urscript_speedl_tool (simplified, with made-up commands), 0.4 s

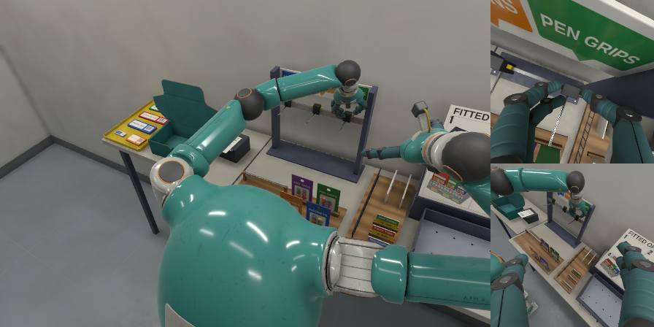R 295 476 571, -2 54 84, 95 -24 18, 126, tips 0 -75 146, 12 74 147, -12 74 147. L 311 700 1011, 22 87 43, 97 -13 -23, 26, tips 0 23 145, 12 -24 147, -12 -17 145. Base. Camera 983, -5 67 74, 100 7 0

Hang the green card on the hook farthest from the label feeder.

right: speedl(in_tool([0.000, 0.000, 0.000, 0.00, 0.00, 0.00]), a=5)
right: rq_move(0)
right: set_thumb([0.000, 0.000, 0.000])
right: set_index([0.000, 0.000, 0.000])
right: set_middle([0.000, 0.000, 0.000])
left: speedl(in_tool([0.002, -0.002, -0.067, -0.04, -0.01, 0.13]), a=5)
left: rq_move(211)
left: set_thumb([0.000, -0.007, 0.003])
left: set_index([0.000, 0.017, 0.000])
left: set_middle([0.000, 0.005, 0.005])
set_base([0.000, 0.000, 0.000])
